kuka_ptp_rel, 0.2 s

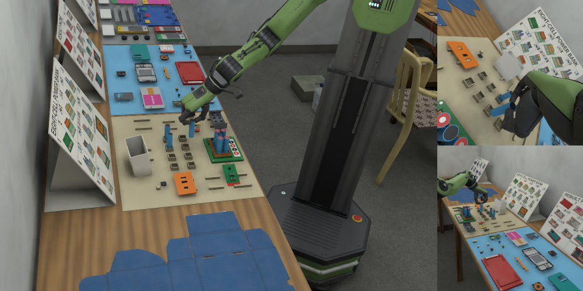R joints 11 31 85 -71 33, 506 -457 100, -13 -17 -98, 80 -60 0, 5, tips 18 32 106, 18 60 108, 7 44 66, -10 41 59. Torso joints 829. Base. Camera 1647 34 922, -77 -26 -59, -39 92 10

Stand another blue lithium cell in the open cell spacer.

PTP_REL {A1 -2.44, A2 0.56, A3 7.94, A4 -6.32, A5 2.16}
GRIP(0.0)
SET_thumb({thumb_x 0.1, thumb_y 2.5, thumb_z -0.8})
SET_index({index_x 0.1, index_y -1.0, index_z -0.5})
SET_middle({middle_x 0.0, middle_y 0.5, middle_z -1.3})
SET_ring({ring_x 0.0, ring_y 1.0, ring_z -1.4})
